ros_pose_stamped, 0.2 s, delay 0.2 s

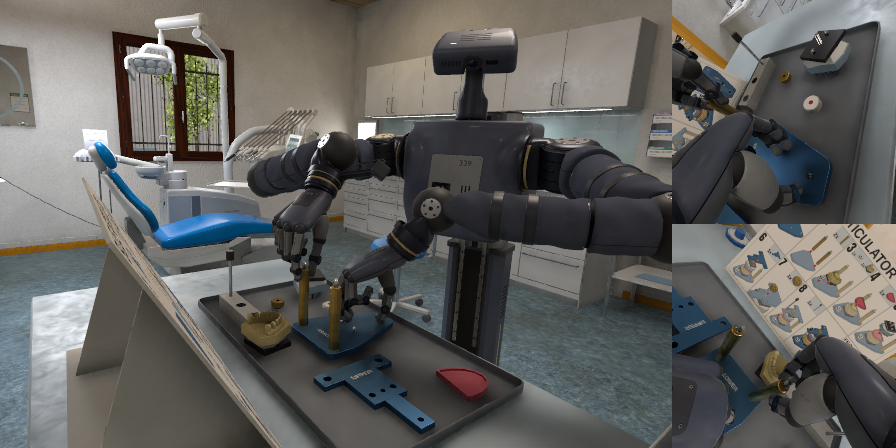R 547 -61 115, 0 0 -100, 100 8 0, 7, tips 17 33 124, 15 66 126, 7 45 70, -10 42 62, -22 41 56. L 468 8 32, 1 0 -100, -49 87 -1, 40, tips 15 -19 124, 24 -74 125, 6 -74 125, -9 -40 66, -22 -39 59. Camera 1031 389 330, -76 -61 -20, -63 77 3
right_pose: {position: {x: 0.5473, y: -0.0610, z: 0.1146}, orientation: {x: 0.679, y: 0.735, z: 0.000, w: 0.000}}
right_gripper: {position: 0.0069}
right_thumb: {thumb_x: 0.0166, thumb_y: 0.0333, thumb_z: 0.1239}
right_index: {index_x: 0.0150, index_y: 0.0656, index_z: 0.1257}
right_middle: {middle_x: 0.0069, middle_y: 0.0447, middle_z: 0.0697}
right_ring: {ring_x: -0.0100, ring_y: 0.0425, ring_z: 0.0616}
right_little: {little_x: -0.0221, little_y: 0.0411, little_z: 0.0557}
left_pose: {position: {x: 0.4678, y: 0.0085, z: 0.0323}, orientation: {x: -0.252, y: 0.968, z: -0.002, w: 0.003}}
left_gripper: {position: 0.0403}
left_thumb: {thumb_x: 0.0148, thumb_y: -0.0189, thumb_z: 0.1241}
left_index: {index_x: 0.0237, index_y: -0.0741, index_z: 0.1254}
left_middle: {middle_x: 0.0061, middle_y: -0.0744, middle_z: 0.1253}
left_ring: {ring_x: -0.0095, ring_y: -0.0404, ring_z: 0.0660}
left_little: {little_x: -0.0217, little_y: -0.0393, little_z: 0.0592}

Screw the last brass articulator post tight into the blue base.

right_pose: {position: {x: 0.5486, y: -0.0614, z: 0.1135}, orientation: {x: 0.679, y: 0.734, z: -0.001, w: -0.001}}
right_gripper: {position: 0.0021}
right_thumb: {thumb_x: 0.0011, thumb_y: 0.0372, thumb_z: 0.1234}
right_index: {index_x: 0.0284, index_y: 0.0606, index_z: 0.1253}
right_middle: {middle_x: 0.0069, middle_y: 0.0447, middle_z: 0.0689}
right_ring: {ring_x: -0.0100, ring_y: 0.0424, ring_z: 0.0608}
right_little: {little_x: -0.0220, little_y: 0.0411, little_z: 0.0557}
left_pose: {position: {x: 0.4676, y: 0.0096, z: 0.0208}, orientation: {x: -0.254, y: 0.967, z: -0.001, w: 0.000}}
left_gripper: {position: 0.0368}
left_thumb: {thumb_x: 0.0168, thumb_y: -0.0228, thumb_z: 0.1251}
left_index: {index_x: 0.0237, index_y: -0.0741, index_z: 0.1256}
left_middle: {middle_x: 0.0060, middle_y: -0.0744, middle_z: 0.1256}
left_ring: {ring_x: -0.0095, ring_y: -0.0404, ring_z: 0.0662}
left_little: {little_x: -0.0215, little_y: -0.0394, little_z: 0.0590}
